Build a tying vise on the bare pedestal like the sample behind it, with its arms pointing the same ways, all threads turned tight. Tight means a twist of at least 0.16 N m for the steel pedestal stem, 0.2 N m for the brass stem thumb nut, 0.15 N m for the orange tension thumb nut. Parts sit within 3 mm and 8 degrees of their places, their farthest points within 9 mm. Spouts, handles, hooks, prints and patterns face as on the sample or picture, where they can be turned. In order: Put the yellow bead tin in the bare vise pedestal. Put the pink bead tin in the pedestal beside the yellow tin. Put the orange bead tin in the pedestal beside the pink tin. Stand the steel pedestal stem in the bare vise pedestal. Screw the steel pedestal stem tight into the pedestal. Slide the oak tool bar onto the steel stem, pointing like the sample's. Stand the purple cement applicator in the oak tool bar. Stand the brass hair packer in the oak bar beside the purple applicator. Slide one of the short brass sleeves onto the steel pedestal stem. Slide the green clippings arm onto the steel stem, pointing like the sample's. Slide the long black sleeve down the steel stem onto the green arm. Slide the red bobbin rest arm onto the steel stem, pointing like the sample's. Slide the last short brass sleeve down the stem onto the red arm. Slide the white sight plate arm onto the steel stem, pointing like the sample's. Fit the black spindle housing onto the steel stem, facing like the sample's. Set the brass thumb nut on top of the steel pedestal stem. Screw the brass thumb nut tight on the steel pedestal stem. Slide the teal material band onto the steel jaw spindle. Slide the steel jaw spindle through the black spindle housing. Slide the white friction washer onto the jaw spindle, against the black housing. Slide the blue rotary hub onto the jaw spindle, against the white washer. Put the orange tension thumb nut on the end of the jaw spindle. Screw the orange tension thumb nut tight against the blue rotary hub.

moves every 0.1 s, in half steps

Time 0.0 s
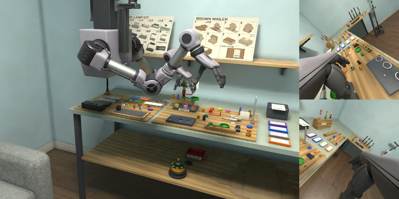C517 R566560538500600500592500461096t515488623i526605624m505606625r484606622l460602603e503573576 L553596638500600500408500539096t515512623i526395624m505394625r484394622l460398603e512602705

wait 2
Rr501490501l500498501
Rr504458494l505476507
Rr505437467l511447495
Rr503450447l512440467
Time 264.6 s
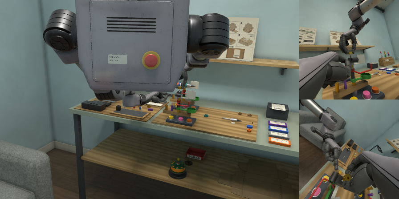C517 R543585616500600499408500539018t515528625i522562625m505561625r488543556l472540551e550530532 L523608603581558508460564435000t532422595i526394624m505460564r489463559l473464554e455563514

hold
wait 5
L500500502
hold
hold
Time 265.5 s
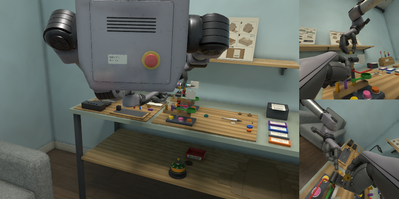C517 R543585616500600499408500539018t515528625i522562625m505561625r488543556l472540551e550530532 L523608603581558508460564435000t532422595i526394624m505460564r489463559l473464554e454563515

hold
R499504496 L504500501
R499508496502500498500 L508500499
R499512496 L508500497
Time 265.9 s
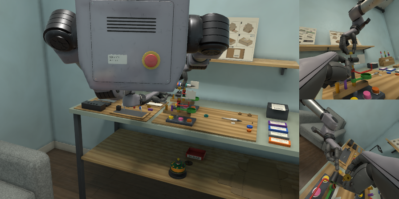C517 R542586616500600500408501539018t515528625i522562625m505561625r488543556l472540551e550533531 L524608603581558508460564435000t532422595i526394624m505460564r489463559l473464554e455562515

R500514498 L509500495
R500512500 L508500497
R500510500 L508500497
R500506502 L504500499
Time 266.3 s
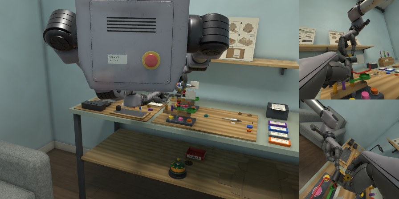C517 R542588615501600500408501539018t515528625i522562625m505561625r488543556l472540551e549534531 L526608602581558508460564435000t532422595i526394624m505460564r489463559l473464554e456562514

hold
hold
R500502502500524500500
R500502502500550500500
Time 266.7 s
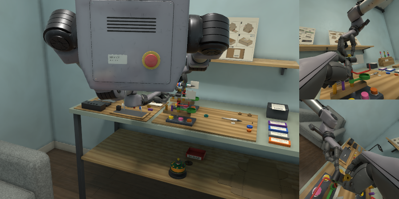C517 R542589616501600500410501544018t515528625i522561625m505561625r488543556l472540551e549536530 L526608602581558508460564435000t532422595i526394624m505460564r489463559l473464554e456562514

R498502500500574500500
R498502502500590500500
R498502502502600500500
R498502502502602498500
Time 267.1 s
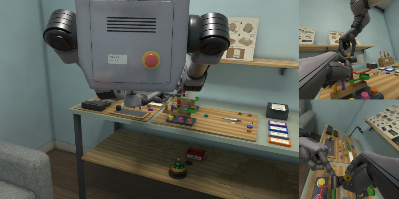C517 R542589616500600499451501587018t515528625i522561625m505561625r488543556l472540551e542555519 L526608602581558508460564435000t532422595i526394624m505460564r489463559l473464554e456562514

R497502504500604498500
R499502504500604498500
R500502502500604498500
R500502502500602498500
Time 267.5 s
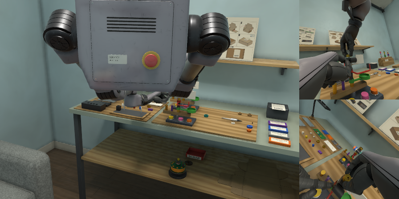C517 R542589616500600499523501597018t514528625i522561625m505561625r488543556l472540551e529558515 L526608602581558508460564435000t532422595i526394624m505460564r489463559l473464554e456562514

R499502504500602498500
R500502502502600498500
R500502502502586498500
R500502502500568498500
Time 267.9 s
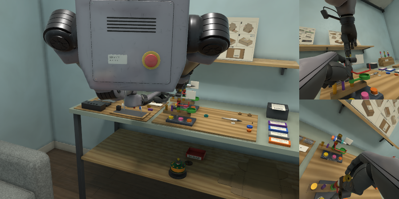C517 R543589617500600499580501561018t513527625i522560625m505561625r488543556l472540551e524549521 L526608602581558508460564435000t532422595i526394624m505460564r489463559l473464554e456562514

R498502502500540498500t503513497i500498499
hold
hold
hold
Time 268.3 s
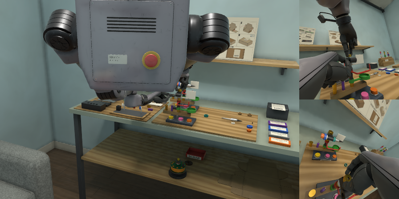C517 R543589617501600499589500546018t514527625i522560625m505561625r488543556l472540551e524543524 L526608602581558508460564435000t532422595i526394624m505460564r489463559l473464554e456562514

R498500502t503511497m500493497
R498498500500496500500t501505499i500499500m500497499
R498500502500474500500t500499500i500501500m500501500
R496500501500448502500
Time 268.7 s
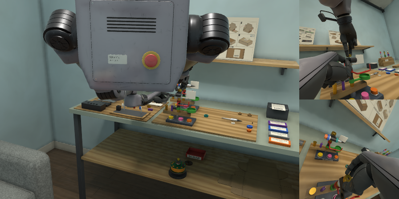C517 R543589617501600499583500556020t514526625i522561625m505562625r488543556l472540551e524546523 L526608602581558508460564435000t532422595i526394624m505460564r489463559l473464554e456562514

R498500500500422502500t500499500i500501500
R500502498500406502500t500499500i500501500m500500499
R500502498500400500500t500497500i500503500m500502500
R502500498500398500500t500495500i501506500m500506500r500499502l500499502
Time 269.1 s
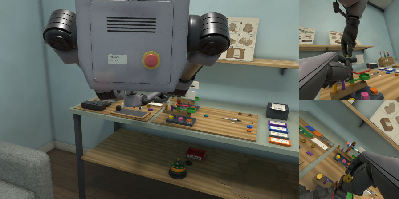C517 R542589617501600499530501595024t514524625i522563625m505564625r488543556l472540551e527557516 L526608602581558508460564435000t532422595i526394624m505460564r489463559l473464554e456562514

R502500498500398502500t501497499i501506500r500498506l500499504
R502500498500398502500t501500499r500497507l501498505
R500500498500398502500t501502500i500502500r500498506l500498505
R500498498500400502500r500499504l500499504
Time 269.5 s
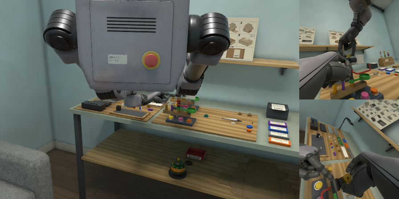C517 R542589616501600500459501591030t515523624i522568625m505569625r489540563l473537557e539557517 L526608602581558508460564435000t532422595i526394624m505460564r489463559l473464554e456562514

R502498498500398502500r500500503l500500503
R503498496498400502500
R502498498497418504500
R502498498497440504500i500501500
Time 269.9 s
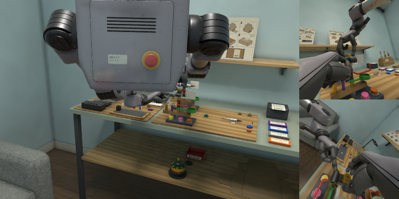C517 R543589616500600500412501548030t515524624i522569625m505569625r489540566l473538559e548541528 L526608602581558508460564435000t532422595i526394624m505460564r489463559l473464554e456562514

R503498496500466502500
hold
hold
hold
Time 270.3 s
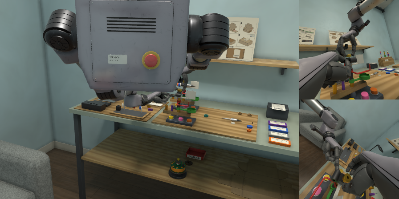C517 R543589616500600500408500539030t515524624i523570625m505569625r489540566l473538559e550532532 L526608602581558508460564435000t532422595i526394624m505460564r489463559l473464554e456562514

R500502502t500502500m500499500
Rt500505500i500496500m500496500
R500502500t500505500
Rt500505500m500496500
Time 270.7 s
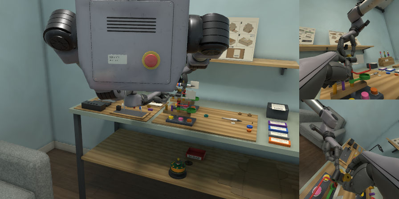C517 R543589616500600500408500539023t515528625i522566625m505565625r489540566l473538559e550531532 L526608602581558508460564435000t532422595i526394624m505460564r489463559l473464554e456562514

Rt501500500i500496500m500496500
Rt500499499m500496500
Ri500496500m500496500
R500500500498504500500i500501500m500498500
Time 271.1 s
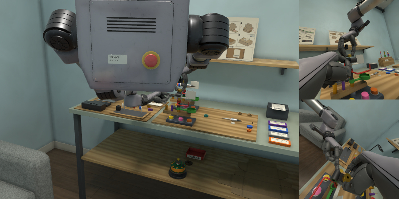C517 R543589616500600500408500539021t515526624i522563625m505562625r489540566l473538559e550532532 L526608602581558508460564435000t532422595i526394624m505460564r489463559l473464554e456562514

R500500500498520500500t501506499i500499499
R500502500500538498500t501510498i500497499m500498498r500500498l500500498
R498504498500556498500t501511498i500495499m500496498r500500497
R498502500500576500500t501511498m500495498l500500497
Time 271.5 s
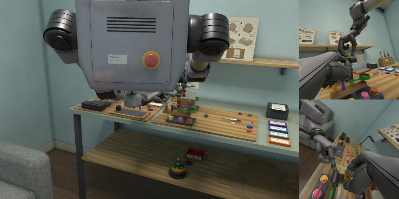C517 R543589616501600499425502566018t514529624i522564625m505562625r489540563l473538557e548545526 L526608602581558508460564435000t532422595i526394624m505460564r489463559l473464554e456562514

R496502499500592500500t502510498i500495499r500500497
R496502499502602500500r500500497l500500498
R496502499502604498500l500500498
R496502501500604498500r500500497l500500498
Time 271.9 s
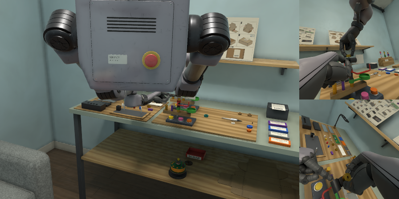C517 R543589616500600499487501599018t514529624i522563625m505561625r489540560l473538555e537558516 L526608602581558508460564435000t532422595i526394624m505460564r489463559l473464554e456562514

R496502501500602498500
R496502501500600498500r500501497l500501498
R495502503500602498500
R495502503500602498500
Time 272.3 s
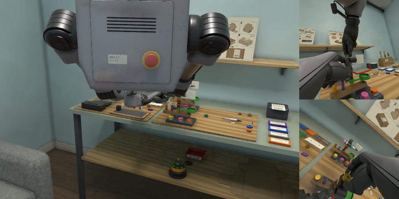C517 R543589616500600499556501583018t514529624i522563625m505561625r488541557l473539552e526556516 L526608602581558508460564435000t532422595i526394624m505460564r489463559l473464554e456562514

R495502503500596498500t503511497r500501499l500501499
R495502503500578498500
R495500503500554498500
R495500503500528498500t505511497r500501499l500501499
